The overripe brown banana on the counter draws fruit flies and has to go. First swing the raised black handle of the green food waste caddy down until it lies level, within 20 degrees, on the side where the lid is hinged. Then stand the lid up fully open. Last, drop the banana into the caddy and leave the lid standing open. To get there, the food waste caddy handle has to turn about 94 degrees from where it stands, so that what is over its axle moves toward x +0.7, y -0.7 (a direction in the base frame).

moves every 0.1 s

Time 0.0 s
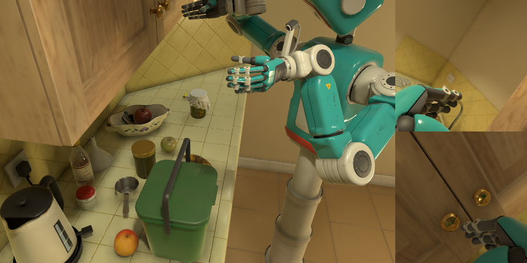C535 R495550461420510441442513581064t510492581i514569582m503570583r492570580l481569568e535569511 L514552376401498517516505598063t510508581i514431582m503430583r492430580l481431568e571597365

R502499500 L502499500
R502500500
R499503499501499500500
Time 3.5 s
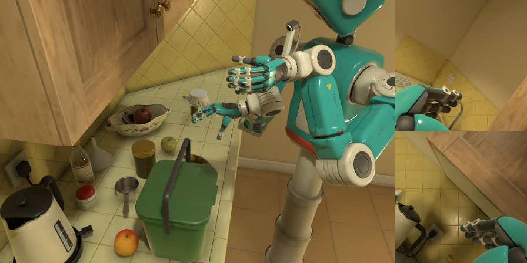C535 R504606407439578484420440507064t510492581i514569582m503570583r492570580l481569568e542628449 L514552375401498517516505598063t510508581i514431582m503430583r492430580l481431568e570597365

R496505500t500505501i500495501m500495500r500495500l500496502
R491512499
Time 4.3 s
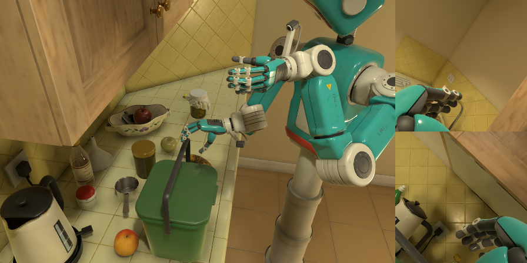C535 R495618405439578485421440507045t510504582i514558583m503558583r492558580l481554572e539628454 L514552375401498517516505598063t510508581i514431582m503430583r492430580l481431568e570597365

R490513498t500505500i500496500m500495500r500495500l500495500e488494506
R490512498t500505500i500496500m500495500r500495500l500496500e492496504
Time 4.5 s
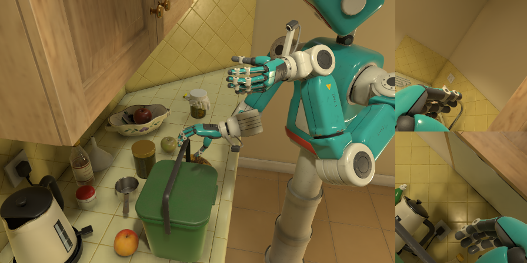C535 R492621404439578485420440507039t510507582i514555583m503555583r492555580l481551572e537628456 L514552375401498517516505598063t510508581i514431582m503430583r492430580l481431568e570597365

R491511499t500504500i500496500m500495500r500495500l500495500
R492511499t500504500i500495500m500495500r500495500l500495500
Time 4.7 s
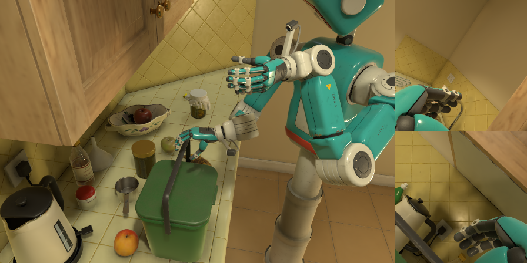C535 R490623404439578484420440507034t510509582i514553583m503552583r492552580l481548572e536627457 L514552375401498517516505598063t510508581i514431582m503430583r492430580l481431568e570597365

R493510499t500504500i500495500m500495500r500495500l500495500
R494509499t500504500i500495500m500495500r500495500l500495500
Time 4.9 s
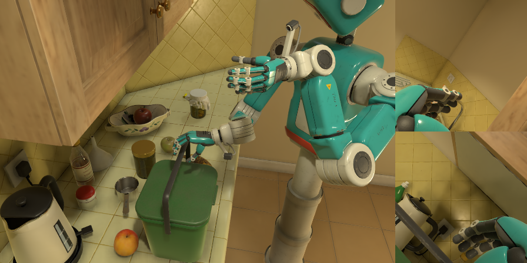C535 R488625403439578484420440507029t510511582i514550583m503549583r492549580l481545572e536627457 L514552375401498517516505598063t510508581i514431582m503430583r492430580l481431568e570597365

R495507499t500504500i500495500m500495500r500495500l500495500
R496506500t500504500i500494500m500495500r500495500l501494500
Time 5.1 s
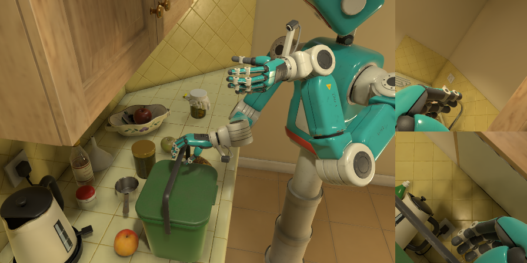C535 R487627403439578484420440507023t510514582i514547583m503546583r492546580l481542572e536627457 L514552375401498517516505598063t510508581i514431582m503430583r492430580l481431568e570597365

R497505500t500505500i500494500m500495500r500495500l501494500
R498503500t500505500i500494500m500495500r500495500l500494500
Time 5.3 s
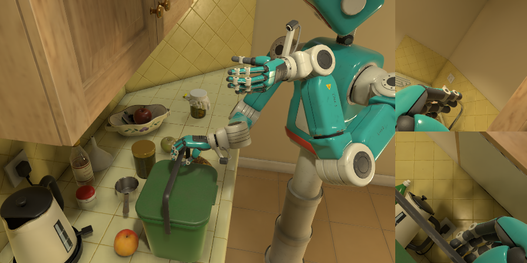C535 R486628403440578484420440507017t510516582i514543583m503543583r492543580l482539572e536627457 L514552375401498517516505598063t510508581i514431582m503430583r492430580l481431568e570597365

R499502500t500505500i500494500m500495500r500495500l500495500
R499501501t500505500i500494500m500495500r500495500l500496500
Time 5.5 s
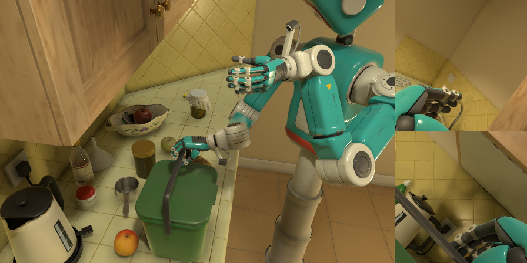C535 R486628402439578484420440507013t510518582i514541583m503541583r492541580l482536572e536627457 L514552375401498517516505598063t510508581i514431582m503430583r492430580l481431568e570597365

R497500502t500505500i500494500m500495500r500495500
R494499502501501499500t500505500i500494500m500495500r500495500
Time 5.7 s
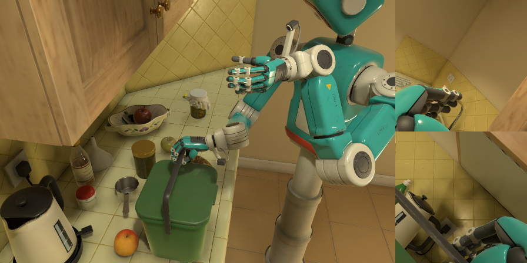C535 R485629403440578485420440507005t510522582i514536583m503537583r492537580l482534572e536627457 L514552375401498517516505598063t510508581i514431582m503430583r492430580l481431568e570597365

R488500503501501497500t500505500i500495499m500495500r500495500
R483501504500501495500t500503499i500497499m500499499r500493500l500497500
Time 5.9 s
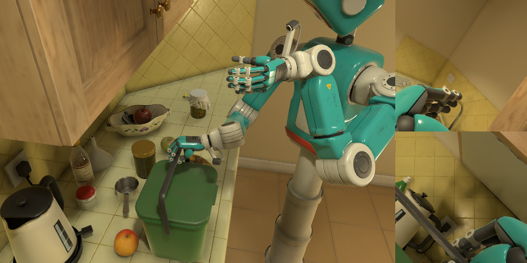C535 R482629403442580486419442507003t510523583i514535583m503534583r492534581l482534572e535626457 L514552375401498517516505598063t510508581i514431582m503430583r492430580l481431568e570597365

R477504506500501494500t501509497i499494498m500499499
R473508506501501493500t502515494i499491496m500499498
